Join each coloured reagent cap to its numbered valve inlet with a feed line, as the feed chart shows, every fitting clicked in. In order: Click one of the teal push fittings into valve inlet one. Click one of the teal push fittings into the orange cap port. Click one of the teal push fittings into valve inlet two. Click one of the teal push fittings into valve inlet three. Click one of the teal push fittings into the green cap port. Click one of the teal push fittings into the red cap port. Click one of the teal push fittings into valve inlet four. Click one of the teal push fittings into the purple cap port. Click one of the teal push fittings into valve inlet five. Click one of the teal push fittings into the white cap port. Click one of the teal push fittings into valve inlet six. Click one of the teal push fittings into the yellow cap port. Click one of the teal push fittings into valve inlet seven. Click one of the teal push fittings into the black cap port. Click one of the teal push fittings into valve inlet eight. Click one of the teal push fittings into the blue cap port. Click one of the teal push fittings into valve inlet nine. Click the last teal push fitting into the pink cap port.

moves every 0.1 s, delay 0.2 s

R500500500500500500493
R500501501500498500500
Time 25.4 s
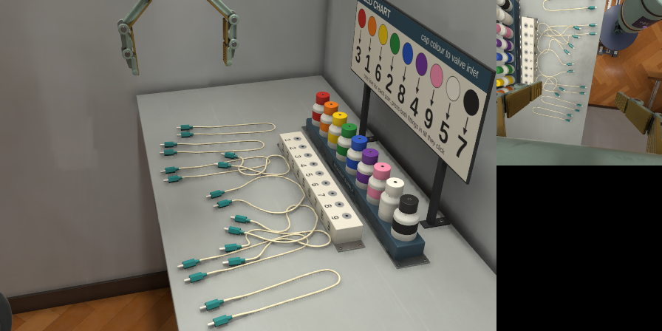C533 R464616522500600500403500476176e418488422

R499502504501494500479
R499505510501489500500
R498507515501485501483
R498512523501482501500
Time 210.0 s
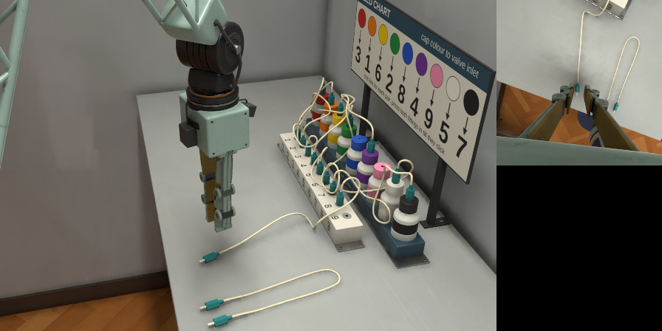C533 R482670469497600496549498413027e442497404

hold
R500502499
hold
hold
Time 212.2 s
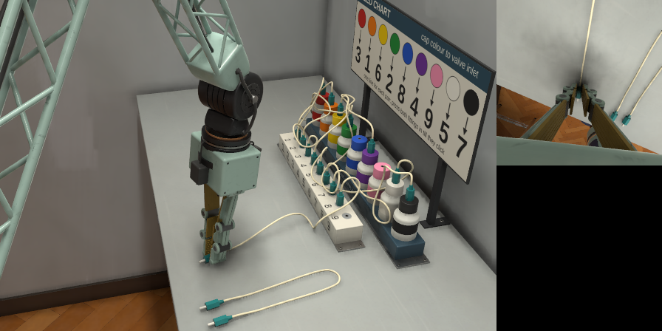C533 R480690468488599493556500417015e455508419

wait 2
R500490501500500499500
R501478502501500497500
R504468504504502493500
R510467507508503488500
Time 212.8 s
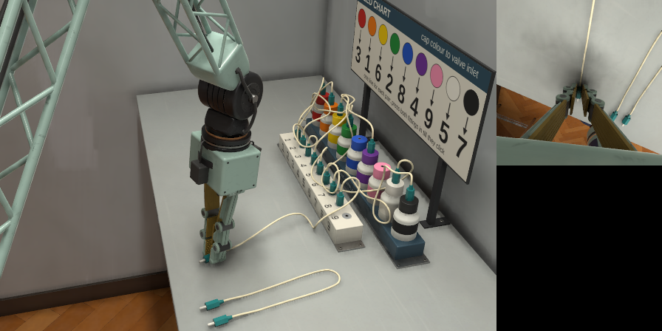C533 R480689468489599493556500417014e454508418

R515467512509504485500
R520468517510504483500
R525470522509504482500
R529471524509504482500
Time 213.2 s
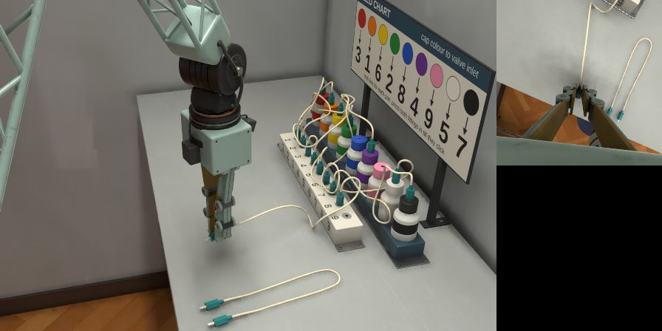C533 R484676471502600502553501415014e444499406

R530475526509504483500
R529478525508504484500
R530480526508504485500
R531480526507503485500
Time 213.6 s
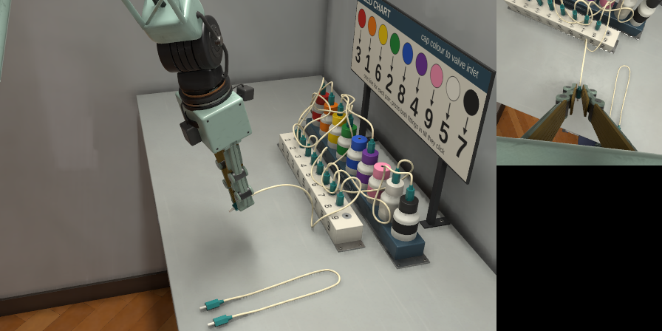C533 R495664480525596513548500412014e437494400

R531482527507503485500
R532483527507503484500
R534484528507503484500
R536483531507503484500
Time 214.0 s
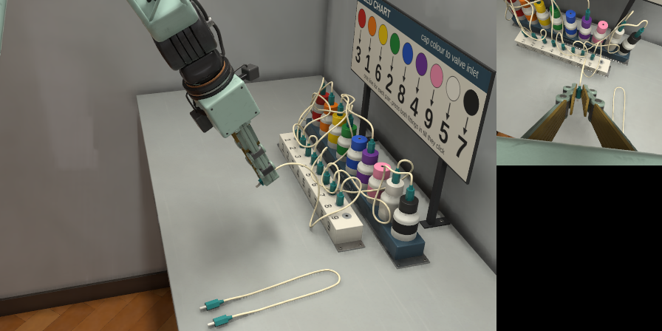C533 R507657490542588520544500410014e435495402

R539483534507504483500
R542484536508504481500
R545485538508504479500
R545487538508504478500
